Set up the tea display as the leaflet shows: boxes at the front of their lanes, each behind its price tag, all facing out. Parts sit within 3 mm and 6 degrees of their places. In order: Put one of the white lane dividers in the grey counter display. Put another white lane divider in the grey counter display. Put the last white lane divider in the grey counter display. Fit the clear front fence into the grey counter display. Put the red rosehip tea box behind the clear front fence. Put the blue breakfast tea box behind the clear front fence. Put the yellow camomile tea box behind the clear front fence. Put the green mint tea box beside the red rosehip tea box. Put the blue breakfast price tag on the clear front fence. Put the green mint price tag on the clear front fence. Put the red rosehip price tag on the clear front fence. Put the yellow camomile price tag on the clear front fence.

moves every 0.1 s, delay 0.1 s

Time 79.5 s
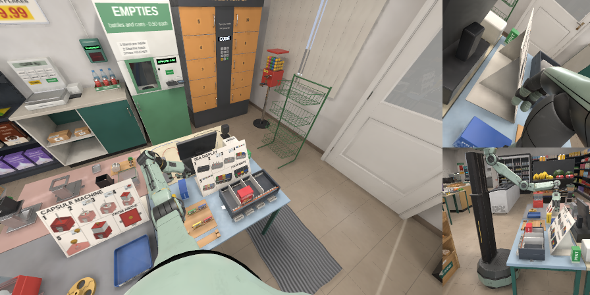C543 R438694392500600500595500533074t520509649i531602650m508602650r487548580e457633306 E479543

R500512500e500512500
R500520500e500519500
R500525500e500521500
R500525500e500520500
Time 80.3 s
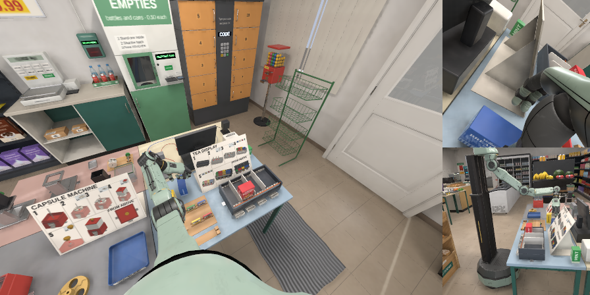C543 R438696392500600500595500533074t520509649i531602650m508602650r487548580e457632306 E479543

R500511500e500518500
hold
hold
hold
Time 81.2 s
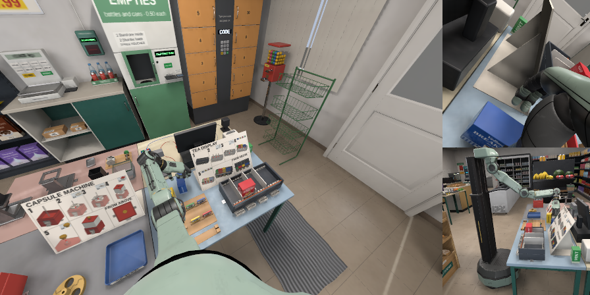C543 R438695392500600500595500533074t520510649i531602650m508602650r487548580e457633306 E479543

R500514501t500504500i500495500m500495500
R500513501t499504500i500495500m500495500
R500511500i500495500m500495500
R500508500t500504500i500495500m500495500
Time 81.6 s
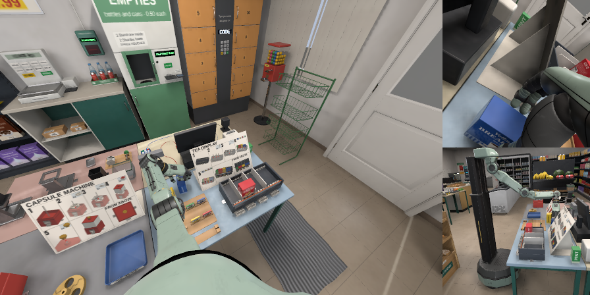C543 R438702393500600500595500533062t520514649i531596650m508595650r487548580e456632307 E479543

R500506500t500504500i500495500m500495500
R500503500t500504500i500495500m500495500
Rt500504500i500495500m500495500
Rt500505500i500495500m500499500
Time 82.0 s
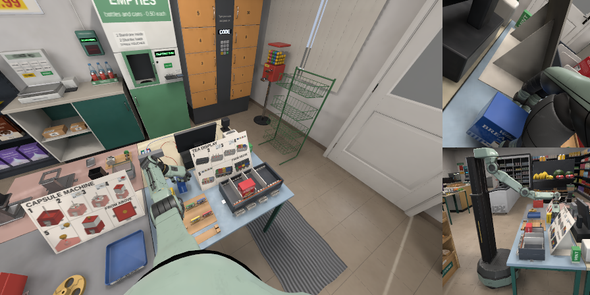C543 R438705393500600500595500533052t519519649i531589650m508589650r487548580e456631308 E479543

Rt500505500i500495500m500501500
Rt500506499i500497499m500497499r500500499
R501496500500499499500t501516497i499493498m500492498r500500497
R503490499500498499500t502525494i499488497m500487496r500500496
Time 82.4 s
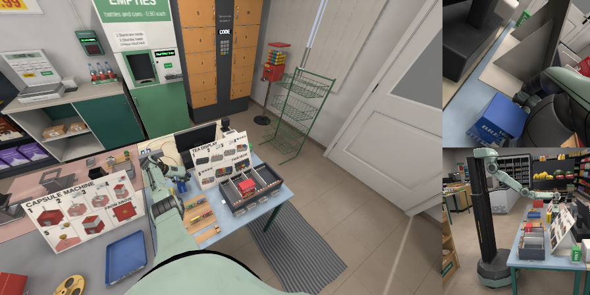C543 R438705393500600500594500533047t519521649i531587650m508587650r487548579e456631308 E479543

R506480498500496500500t502525494i499487497
R510473498500495500500t502526494i499485497m499486496r500500496
R512470497500494500500m499486496
R514468496500492500500r500500497
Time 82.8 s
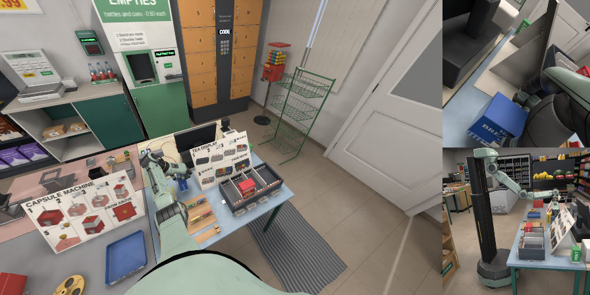C543 R441695392500600500592500539044t520523649i531586650m508586650r487548575e459637304 E479543

R517466496500491500500r500501497
R519464496500490500500
R522461495500489500500r500501497
R525460494499487499500
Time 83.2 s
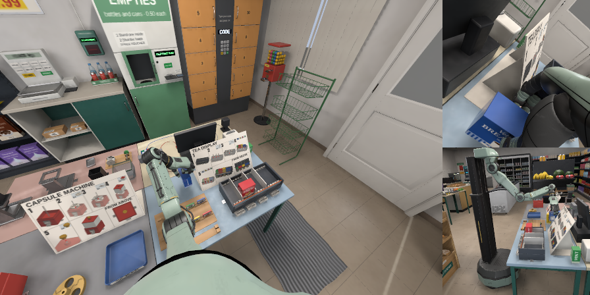C543 R449680390500600501585500552043t520523649i531586650m508586650r487549571e466644298 E479543

R529461493499485499500r500501497
R534463492500482500500
R541467492500480500500
R549474491499477499500r500502499
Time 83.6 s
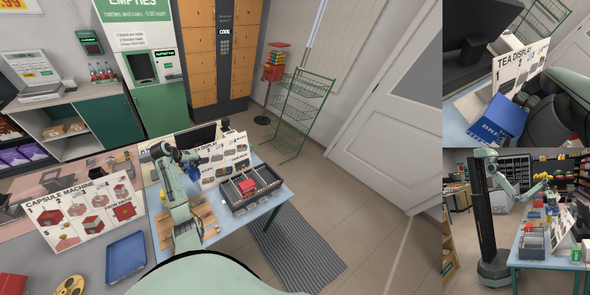C543 R463663387500600500570500572043t520523649i531586650m508586650r487550568e474649295 E479543

R555483491499474499500
R557493491500474500500
R558498493500475500500
R557499495500477500500
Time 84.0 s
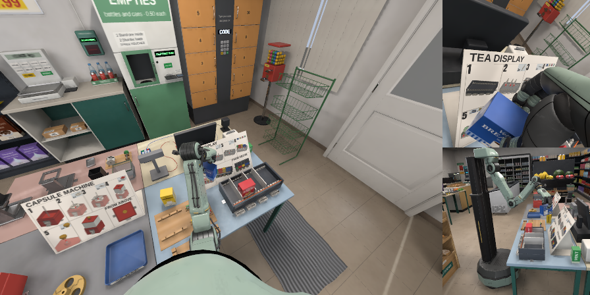C543 R486657383500600500538500593043t520523649i531586650m508586650r487552567e488656290 E479543

R556499497500478500500
R557500499500479500500
R558500500500480500500
R560499503500480500500
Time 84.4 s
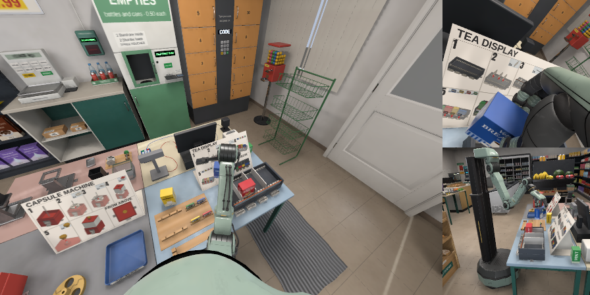C543 R511657382500600500505500600043t520523649i531586650m508586650r487552567e504657288 E479543

R561499505500481500500
R561500507500483499500
R560500509500485499500
R559502511500487500500
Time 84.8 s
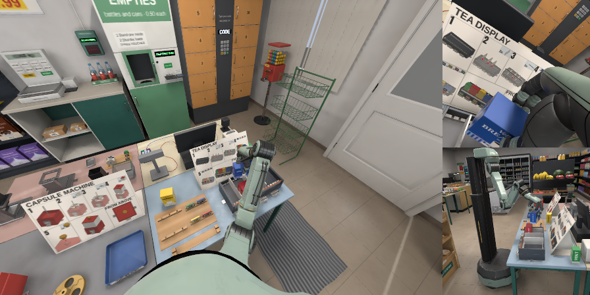C543 R538657384500600500476500597043t520523649i531586650m508586650r487552567e520652292 E479543

R559506512500488500500
R556512513500490500500
R552517513501492499500
R545522512501494499500
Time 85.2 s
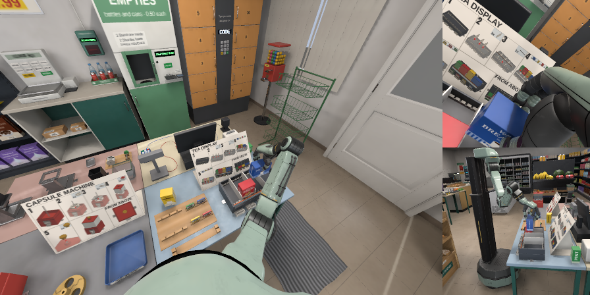C543 R563661389499600499460501591043t520523649i531586650m508586650r487552567e536642299 E479543

R540525511501497499500
R535524509501498499500
R526519507
R516513505500499499500
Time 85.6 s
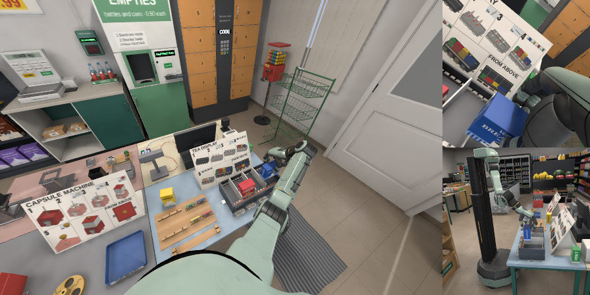C543 R580672393499600500454500589043t520523649i531586650m508586650r487552567e546633302 E479543

R507507502
hold
hold
hold
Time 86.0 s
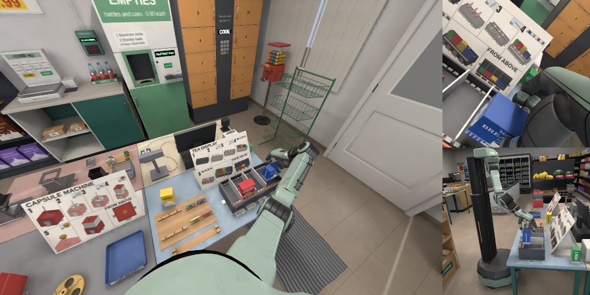C543 R584674394500600500454500589043t520523649i531586650m508586650r487552567e549630304 E479543

hold
R499506501501501499500
R499513501
R498522499501500499500
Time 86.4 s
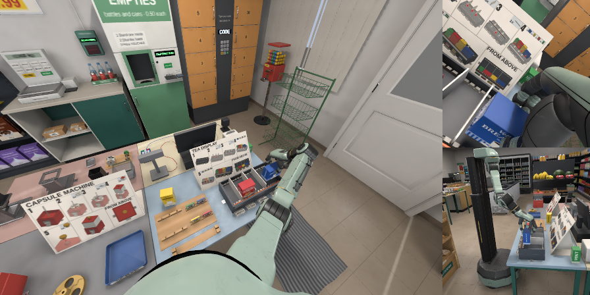C543 R583677395501600500454500589043t520523649i531586650m508586650r487552567e548631303 E479543

R499528499
R500528498
R501522498
R501515498
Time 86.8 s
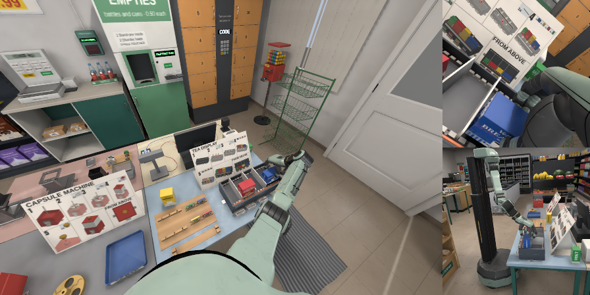C543 R583688394501600501454500589043t520523649i531586650m508586650r487552567e547633302 E479543

R501509498
R501505499
R500503499
hold
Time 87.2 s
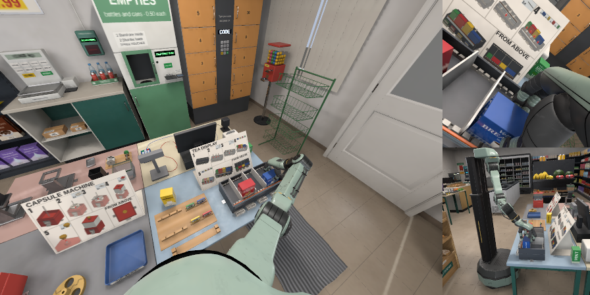C543 R584692394501600501454500589043t520523649i531586650m508586650r487552567e548633302 E479543

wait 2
Rt501513498i499493499m500493498
Rt501500500i500499500m500499500
Rt500499500i500501500m500501500
R500499500
Rt500501500i500501500m500501500
Rt500500499i500501500m500501500
Rt500496500i500505500m500505500r500500501
Rt500493500i500510500m500510500r500498505
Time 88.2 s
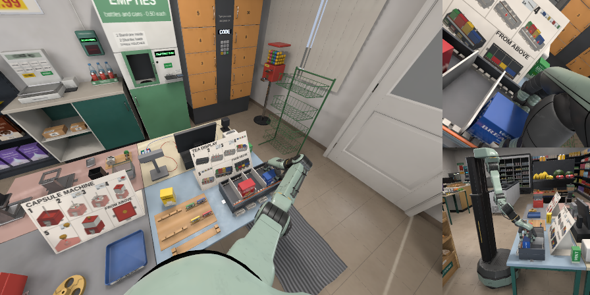C543 R584692394501600501454500589049t520520649i531588650m508588650r487552567e547633301 E479543

Rt500492500i500510500m500510500r500499506
Rt500496500i500506500m500506500r500499506
Rt500499500r500499506
R499499500r500498505
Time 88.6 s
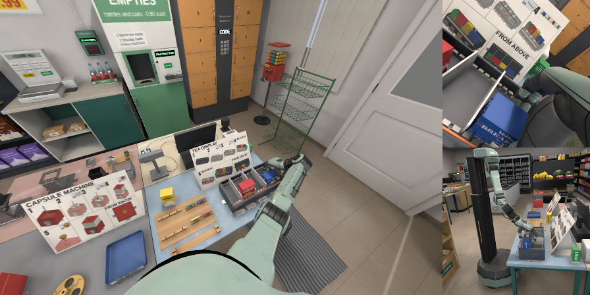C543 R584692394501600501454500589066t519513649i531598650m508598650r487551573e547633301 E479543

R499496500t500497500i499504500m500504500r500498505
R499491500t500496500
R498484499i500504500
R493479498
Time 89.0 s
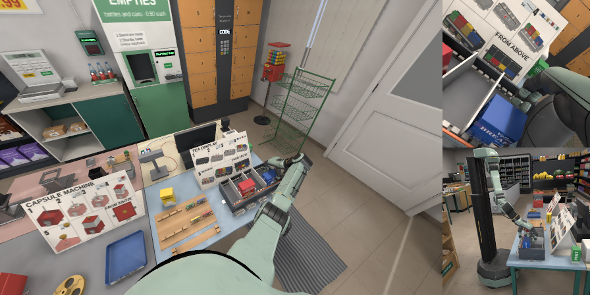C543 R584690394501600501454500589071t519511649i531601650m508601650r487548579e547633301 E479543

R480479496m500501500
R466482494499501500500
R455485492499502500500
R448487491500502501500
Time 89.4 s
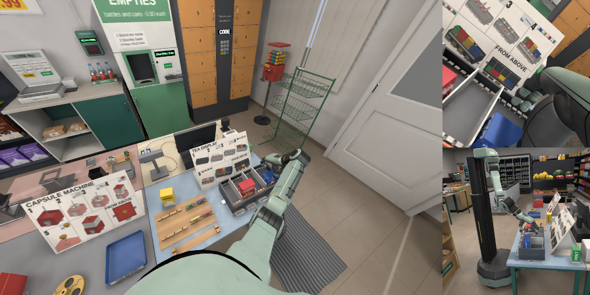C543 R575681392502600501455500589074t519509649i531603650m508603650r487548580e542639299 E479543

R444489490500502501500
R441490489499503501500
R439491489499503501500
R438492489499502501500
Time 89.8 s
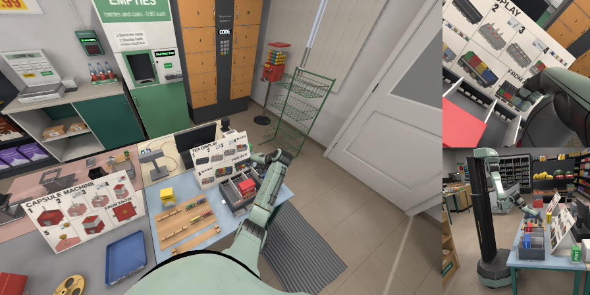C543 R552676388502600501459499591074t519509649i531603650m508603650r487548580e528650292 E479543

R438494489499502501500
R439495489499502501500
R439496489499502501500
R439497489500502501500
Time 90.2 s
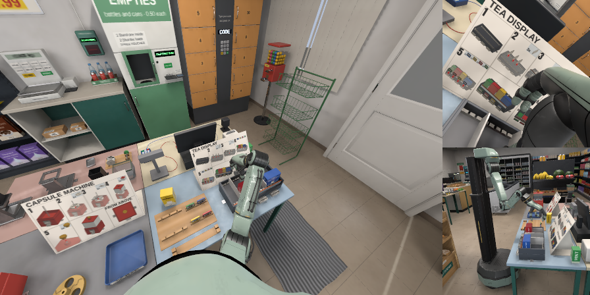C543 R525673383502600501462500593074t519509649i531603650m508603650r487548580e515657286 E479543

R439499489500502501500
R439501489500502501500
R439503489500502501500
R440504489500502501500
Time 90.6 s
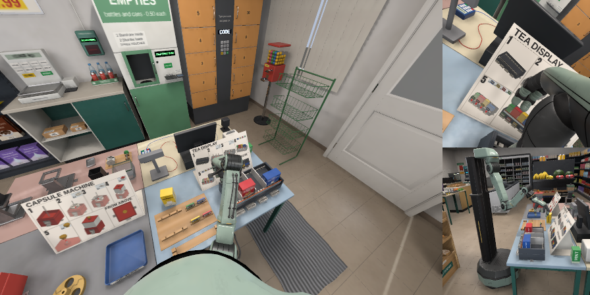C543 R498672378501600501466500594074t519509649i531603650m508603650r487548580e504661279 E479543

R440506488500502501500
R440507488499502500500
R440509489500502500500
R440511490500502501500
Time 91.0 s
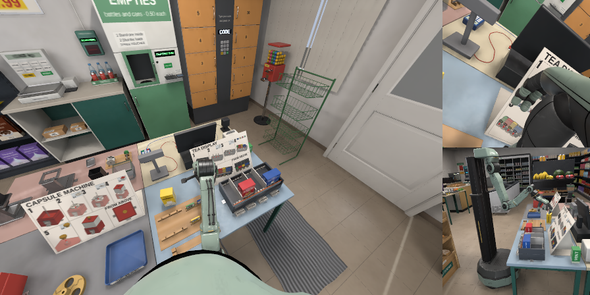C543 R471675373501600500469500595074t519509649i531603650m508603650r487548580e494663274 E479543

R440514489500502501500
R441515489500502501500
R443516489500502501500
R445516490500502501500
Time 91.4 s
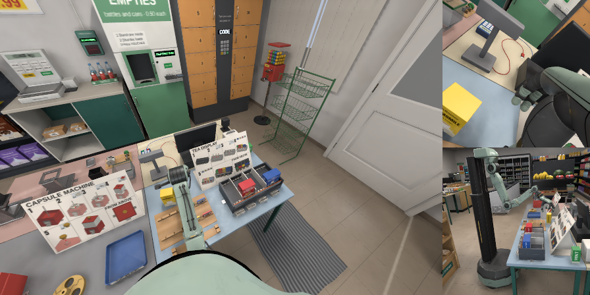C543 R445681369501600500472501596074t519509649i531603650m508603650r487548580e486663271 E479543

R456514491
R471510494501501501500
R485505497
hold
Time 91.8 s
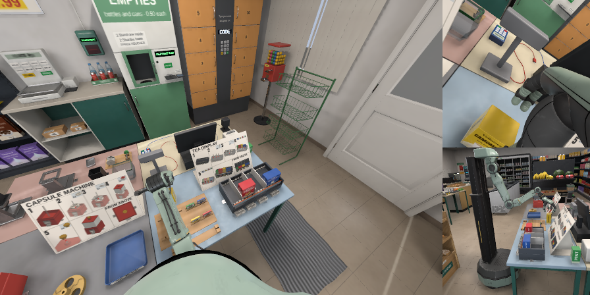C543 R426687365501600500475500597074t519509649i531603650m508603650r487548580e480662271 E479543

R500500500
hold
Rt500501500m500499500
R500505500t500505500i500496500m500496500
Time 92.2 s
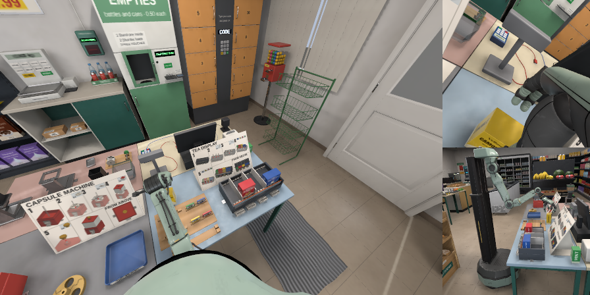C543 R424687365500600500475500597074t519509649i531603650m508603650r487548580e480662270 E479543

R500512500m500495500
R500515500t500505500i500496500m500495500
R501514500t500504500i500495500m500495500
R500512501t500504500i500495500m500495500
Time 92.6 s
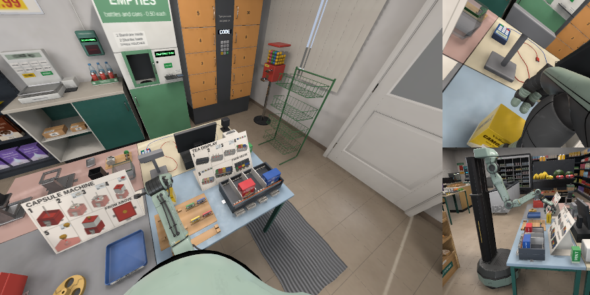C543 R424692365500600500475500597065t520514649i531599650m508598650r487548580e481663269 E479543

R500512500t500504500i500495500m500495500
R500510500t500504500i500495500m500495500
R500507500t500504500i500495500m500494500
R500504500t500504500i500494500m500494500
